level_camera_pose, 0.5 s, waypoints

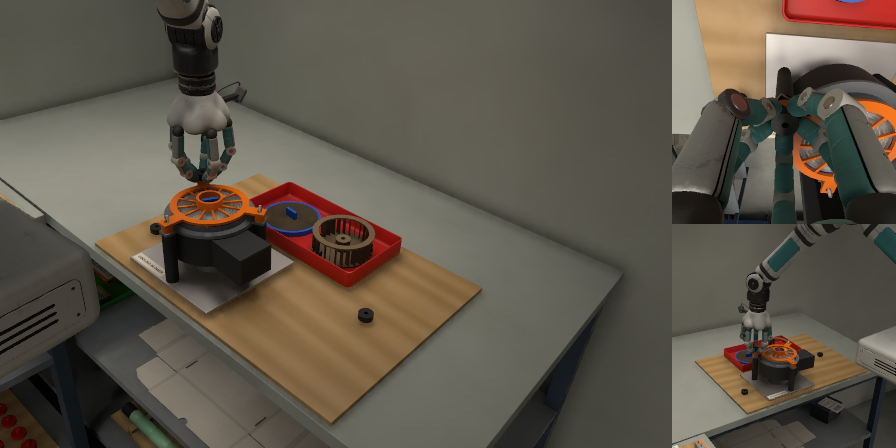R -201 502 940, 0 100 0, -1 0 -100, 20, tips 0 -17 146, 18 -6 146, 11 15 146, -11 15 146, -17 -6 146. Base. Camera 652, 4 53 84, 100 -7 0
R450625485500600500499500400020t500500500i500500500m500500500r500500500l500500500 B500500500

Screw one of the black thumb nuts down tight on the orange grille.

R450625485500600500519500402024t500498500i501500500m501502500r500501500l498500500
